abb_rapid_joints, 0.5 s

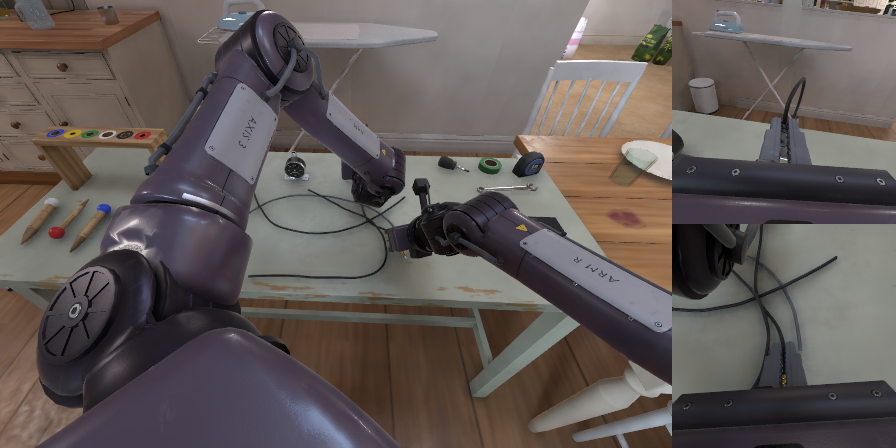R joints 88 -15 -105 62 -38 -5 -76, 514 301 32, 28 57 -78, 90 -44 0, 4. L joints -66 143 21 88 -55 -59 -162, 620 534 105, 62 76 -17, 77 -63 1, 7. Torso joints 616. Camera 109 62 548, 46 51 -72, 74 -67 0
T_ROB_R: MoveAbsJ [87.8,-15.2,-104.8,61.5,-38.4,-4.8,-76.1], vmax, fine, tool0;
T_ROB_R: g_MoveTo 3.9;
T_ROB_L: MoveAbsJ [-65.8,142.7,20.5,88.4,-54.8,-58.6,-161.7], vmax, fine, tool0;
T_ROB_L: g_MoveTo 6.9;
Set_torso [616.1];

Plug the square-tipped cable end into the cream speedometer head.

T_ROB_R: MoveAbsJ [87.9,-15.3,-104.7,61.4,-38.5,-4.7,-76.1], vmax, fine, tool0;
T_ROB_R: g_MoveTo 0.3;
T_ROB_L: MoveAbsJ [-65.8,146.3,16.9,88.0,-55.3,-55.7,-157.1], vmax, fine, tool0;
T_ROB_L: g_MoveTo 0.0;
Set_torso [614.7];
